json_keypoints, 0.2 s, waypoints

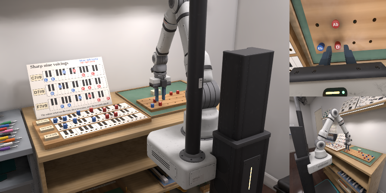R 491 -69 66, -1 0 -100, -1 -100 0, 31. Base. Camera -757 701 586, 83 -45 -33, -48 -88 -2
{"arm": {"points": [492.0, -69.0, 185.7, 491.2, -43.3, 65.7, 490.9, -94.6, 65.7]}, "base": [0.0, 0.0, 0.000]}

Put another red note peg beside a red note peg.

{"arm": {"points": [491.3, -68.2, 179.0, 490.6, -42.6, 59.0, 490.3, -93.9, 59.0]}, "base": [0.0, -0.1, -0.001]}
